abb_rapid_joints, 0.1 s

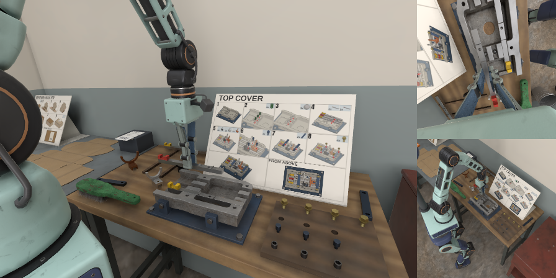R joints -22 22 -7 122 5 36 -94, 414 108 99, 0 0 -100, -96 -27 0, 13. Torso joints 383. Base. Camera 53 -311 360, 68 64 -34, 67 -74 -6
MoveAbsJ [-21.8,22.3,-7.0,122.3,4.9,35.6,-94.0], vmax, fine, tool0;
g_MoveTo 13.5;
Set_torso [382.6];
Set_base [0.0,0.0,0.0];

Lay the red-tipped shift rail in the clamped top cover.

MoveAbsJ [-16.5,20.4,-8.4,125.8,4.9,34.5,-100.8], vmax, fine, tool0;
g_MoveTo 0.0;
Set_base [0.0,0.1,0.0];
